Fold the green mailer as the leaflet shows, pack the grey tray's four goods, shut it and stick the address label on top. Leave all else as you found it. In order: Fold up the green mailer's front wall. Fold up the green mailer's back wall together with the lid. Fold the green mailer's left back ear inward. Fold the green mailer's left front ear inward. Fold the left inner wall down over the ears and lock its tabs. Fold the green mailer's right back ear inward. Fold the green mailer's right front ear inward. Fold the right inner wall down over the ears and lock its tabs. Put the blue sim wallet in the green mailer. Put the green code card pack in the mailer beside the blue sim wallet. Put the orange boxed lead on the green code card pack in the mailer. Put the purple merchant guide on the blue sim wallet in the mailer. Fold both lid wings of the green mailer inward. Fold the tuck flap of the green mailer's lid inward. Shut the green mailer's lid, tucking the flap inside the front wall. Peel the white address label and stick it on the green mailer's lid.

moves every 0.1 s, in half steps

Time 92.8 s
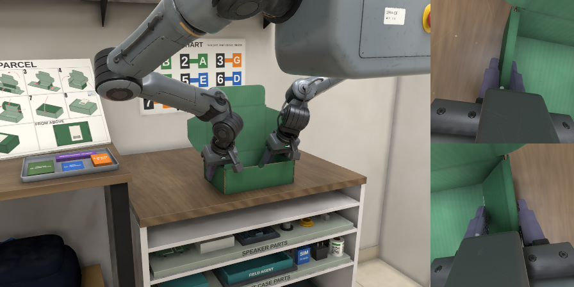C515 R547597549478584550592500540044e627505546 L496599526479584550592500539013e447514452

R503504501500500500478
R507504503
R509504504500500500468
R512502504502500496500
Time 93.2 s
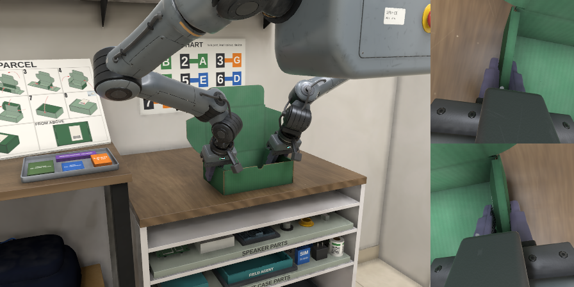C515 R548598549476584549592502540022e629504546 L495599526479584550592500539013e447514452

R510502505502500492500 L505498501500500500500
R505502504502500492500
R503502501503500493500
R503502501507500484500
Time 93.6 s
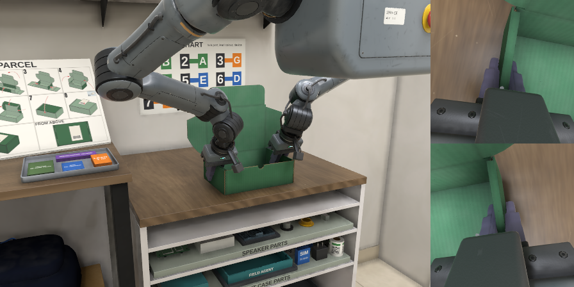C515 R550598550479584550592499540013e629504546 L496599526478584550592500539013e448514452

R504502502510498478500 L502498499
R503504501e471532487
R503506501504500491500e490528487
R507506503
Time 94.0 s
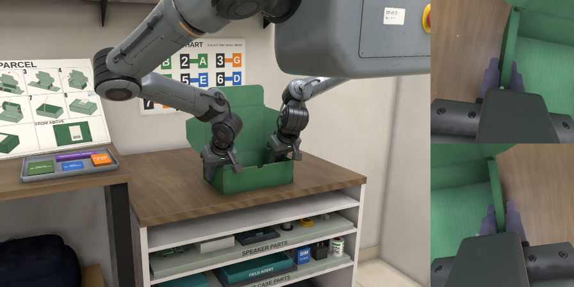C515 R550597550484584553591492540014e626509544 L496599526478584550592500539013e447514452

hold
hold
hold
R504508502503500493508
R504512502
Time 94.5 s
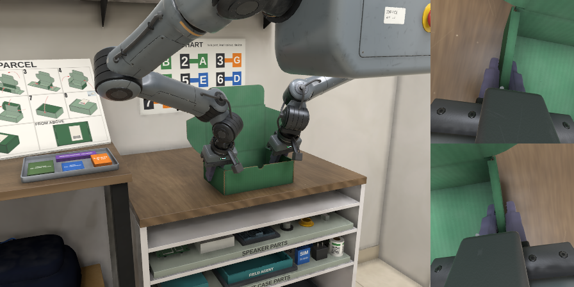C515 R550598550484584552591492540014e627509544 L496599526478584550592500539013e447514452

R505514504503500493500
R504518502501500495508
R504522502501500497508
R504524502501500497508
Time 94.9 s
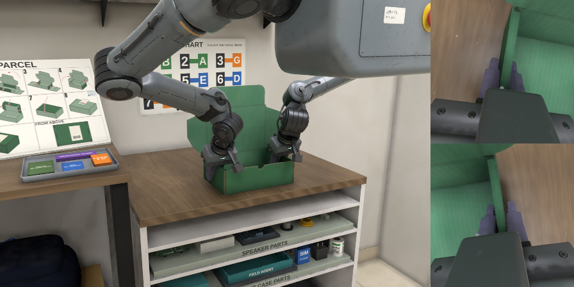C515 R550599550485583553591491540017e626509544 L496599526478584550592500539013e447514452

R503522501502500496508
R503520501
R503524501501500497508
R503526501
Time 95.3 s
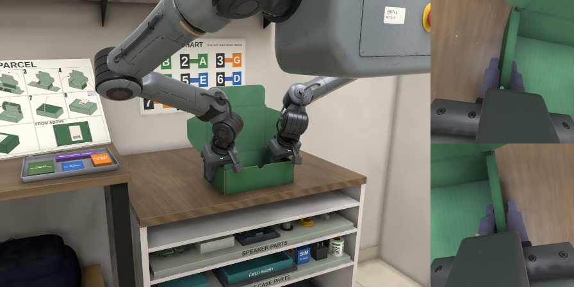C515 R550601550486584552591491540018e626510544 L496599526478584550592500539013e448514452

R503526501503498501500
R501528502504498502500
R501528502505498504500
R502526503505498504500
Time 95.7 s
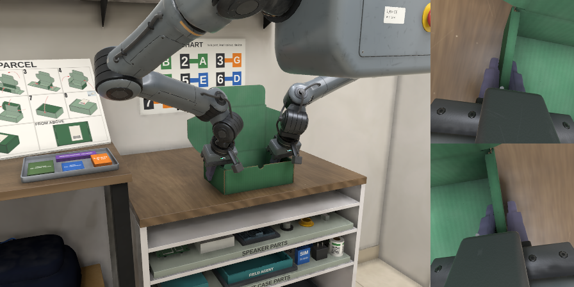C515 R550601550485585550591493540017e627510544 L496599526478584550592500539013e448514452

R502526503
hold
hold
R499512503508498505509
R498500501506498506500
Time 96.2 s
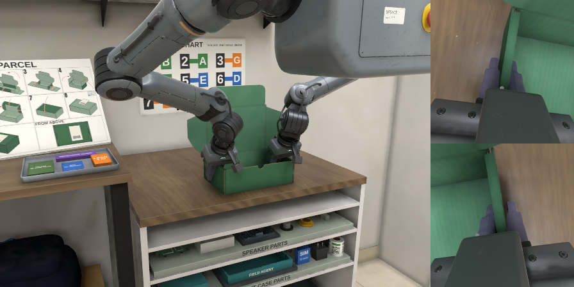C515 R550601550484586549592494540017e628509544 L496599526478584550592500539013e448514452

R497492502503498510500
R496488500501498513500
R497488499
R497494499502498503497e503488505
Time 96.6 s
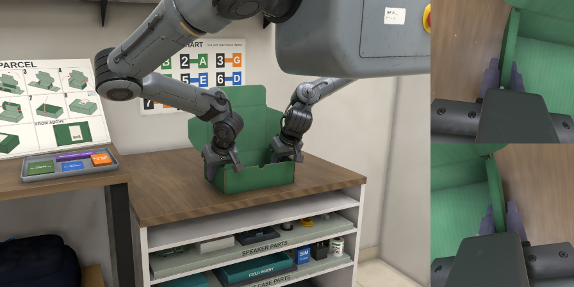C515 R550600550479584550592500540016e631507544 L496599526479584550592500539013e448514452

R497498499501498502496e498490504
hold
hold
hold
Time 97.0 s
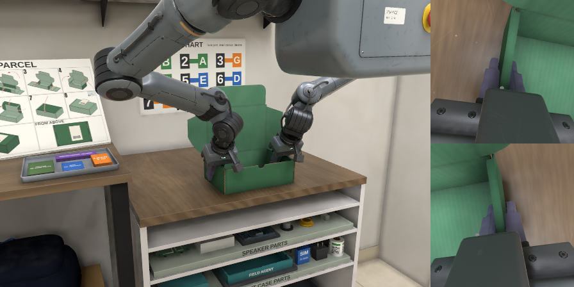C515 R550599550478584550592500540014e631506545 L496599526479584550592500539013e447514452

hold
R498500501500500500516 L500500500500500500517
hold
hold
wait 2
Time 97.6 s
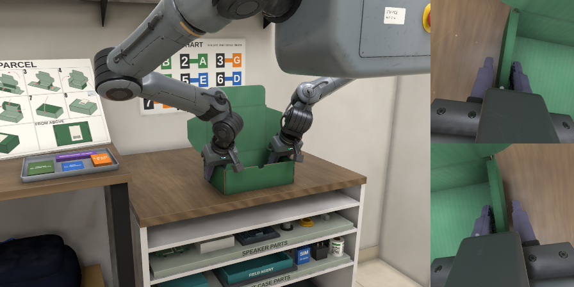C515 R550599550478584550592500540030e631506545 L496599526479584550592500539030e447514452

hold
R501488497
R503466493500502500500
R506464494 L501488502
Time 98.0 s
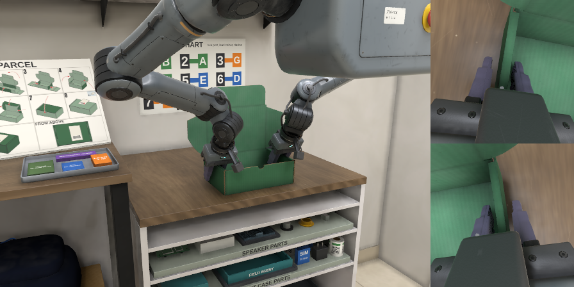C515 R550596549478584550592500540030e632505545 L496599526479584550592500539030e447514452

R503482498 L504468502
L503466501e499494505
L500482500
hold
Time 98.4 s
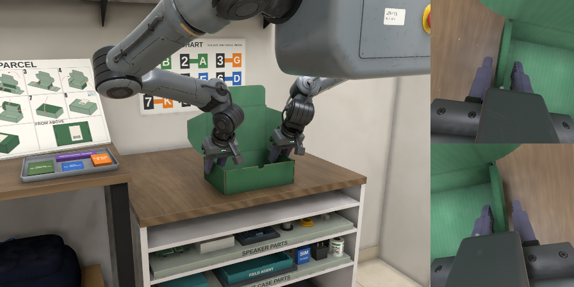C515 R551593549479584550592500539030e632506545 L496593526479584550592500539030e447513453

hold
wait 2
L500500500
R500492500e497488502 L500492500e502492499
R500476500e497474502 L500478500e502476499
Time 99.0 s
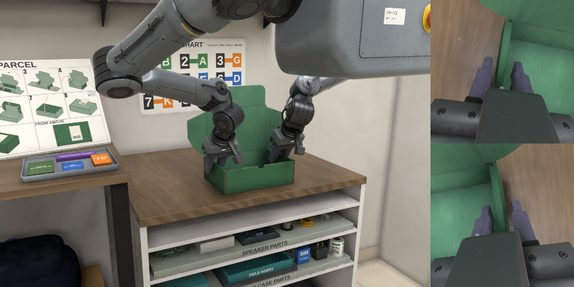C515 R551593549479584550592500539030e632505545 L497592526479584550592500539030e447512453

R498462501e498464501 L500462500e500464500
R500452500e500462500 L500452500e500462500
R500456500e500462500 L500456500e500464500
R500464500e500464500 L500462500e500464500
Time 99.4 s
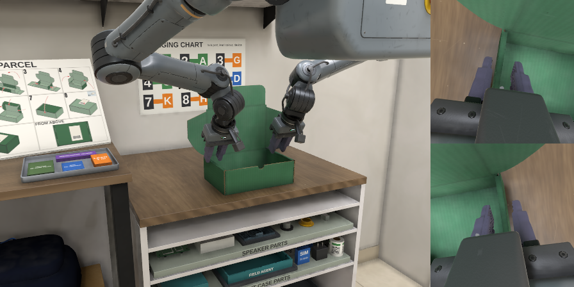C515 R550584549478584550592500539030e632496545 L497584526479584550592500539030e447504453

R500466500e499464498 L500466500e500464500
R500462500e499462498 L500464500e500462500
R500460500e500460500 L500460500e500460500
R500462500e500460500 L500460500e500460500
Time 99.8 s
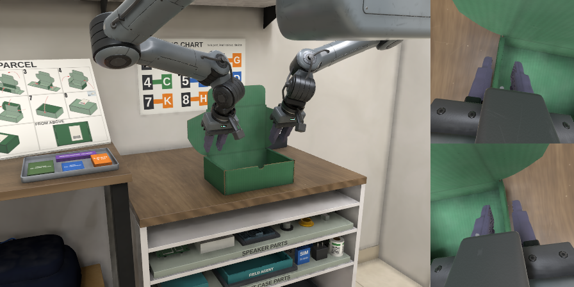C515 R550575549478584550592500539030e632488545 L497574526479584550592500539030e447496452

R500466500e497462499 L500466500e501462502
R500476500e497466499 L500478500e503464501
hold
hold
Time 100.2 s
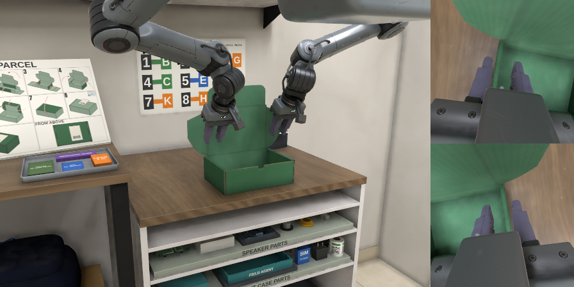C515 R550569549479584550592500539030e632481545 L497569527479584550592500539030e447489453

hold
hold
hold
R513492506500484500505 L482490466495498499527
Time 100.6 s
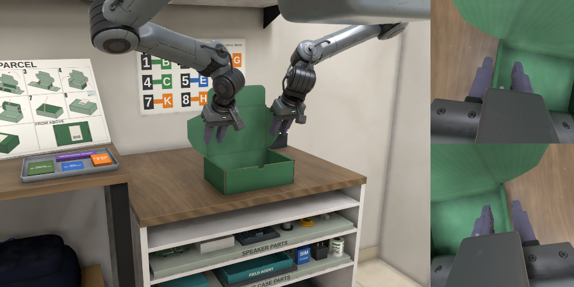C515 R550569549479584550592500539030e632481545 L497570526479584550592500539030e447489453

R525486511499468498500 L461482435490498495500
R530482515499464498500 L437476435486500492500e449468442
R527482514499462498500 L415468448484500493500e446454441
R527482514499462498500 L408470455484498493500e452456436
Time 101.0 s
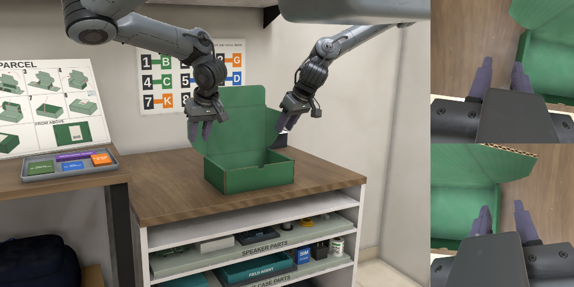C515 R556566552468585542579499562035e646471544 L483564514482589541592500540030e437483441

R531484512499464498500 L409480450484498493500e458458430
R531484512499464498500 L409492445484500493500e464462428
R529484513499462498500 L407498446484500493500e471468429
R529484513499462498500 L409502445484498493500e478472432
